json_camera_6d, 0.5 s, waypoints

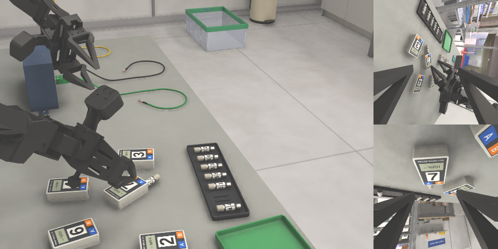R -120 80 833, 46 33 82, -75 -36 56, 61. L -197 -100 940, 59 75 -30, 31 -54 -78, 66. Camera 561, 2 -86 -51
{"right": {"position": [-0.120, 0.080, 0.833], "rotation": [-0.478, 0.875, -0.077, -0.746, -0.358, 0.562], "gripper": 0.061}, "left": {"position": [-0.197, -0.100, 0.940], "rotation": [0.751, -0.367, 0.549, 0.305, -0.545, -0.781], "gripper": 0.066}}

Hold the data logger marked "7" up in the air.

{"right": {"position": [-0.104, 0.107, 0.866], "rotation": [-0.476, 0.877, -0.066, -0.737, -0.357, 0.574], "gripper": 0.061}, "left": {"position": [-0.197, -0.101, 0.939], "rotation": [0.751, -0.367, 0.550, 0.304, -0.547, -0.780], "gripper": 0.066}}
